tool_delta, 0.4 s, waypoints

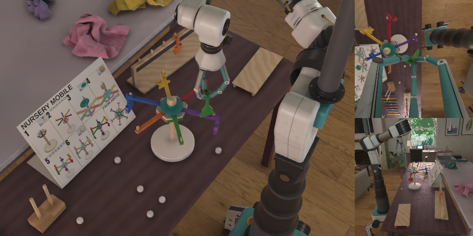R 83 1180 1000, -1 100 2, 34 2 -94, 15, tips 0 -22 199, 8 5 199, -9 5 199. Base. Camera 1574, -1 79 61, 100 1 0

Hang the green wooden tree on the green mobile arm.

R423561567499501513485t500509498i491493497m508495496 B500500500
